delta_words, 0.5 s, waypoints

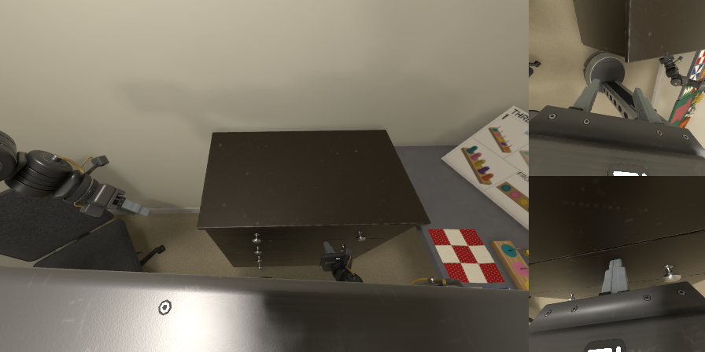R 274 914 230, -10 57 81, 99 5 9, 0. L -350 522 223, 48 88 -1, 85 -47 -23, 60. Base. Camera 1054, 0 84 54, 100 0 0

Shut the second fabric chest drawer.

R near 8 tipaway 1 L right 0 B500500500
